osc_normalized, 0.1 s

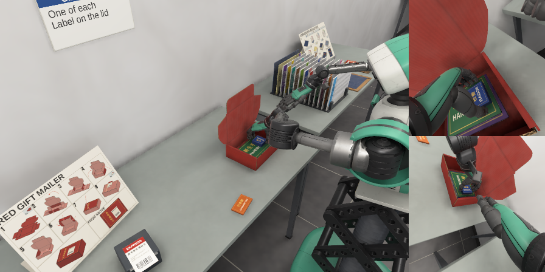R 446 -302 149, -5 -3 -100, 79 62 -6, 30, tips 55 104 74, 27 143 97, 5 154 102, -18 145 98, -40 123 85. L 564 -115 41, 1 -4 -100, -100 8 -1, 68, tips 15 -4 124, 21 -88 126, 4 -88 125, -12 -89 122, -27 -89 109. Base. Camera 62 977 930, 50 -63 -59, -81 -59 -6

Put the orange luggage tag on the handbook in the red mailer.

[0.000, 0.000, 0.000, 0.000, 0.000, 0.000, 0.39, 0.000, 0.000, 0.000, 0.000, 0.000, 0.000, 0.000, 0.000, 0.000, 0.000, 0.000, 0.000, 0.000, 0.000, 0.000, 0.000, -0.001, 0.052, 0.000, 0.000, 0.000, -0.42, 0.000, 0.000, 0.000, 0.000, 0.000, 0.000, 0.000, 0.000, 0.000, 0.000, 0.000, 0.000, 0.000, 0.000, 0.000, 0.000, 0.000, 0.000]
